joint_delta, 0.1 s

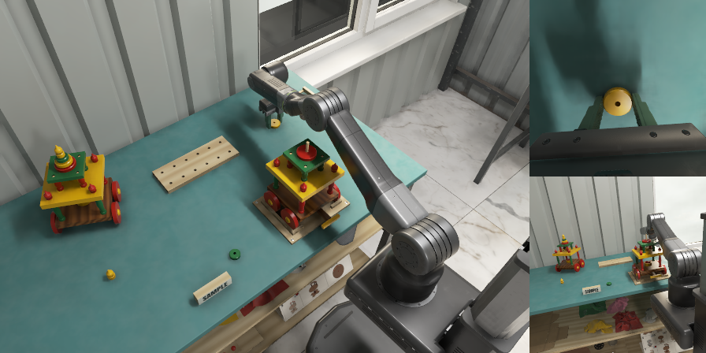R joints 8 79 22 0 79 -5, 801 -176 14, 0 0 -100, -6 -100 0, 45. Torso joints 446. Base. Camera -104 663 1131, 49 -43 -76, -66 -75 0

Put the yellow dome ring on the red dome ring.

R500486507500507500494 B500500500
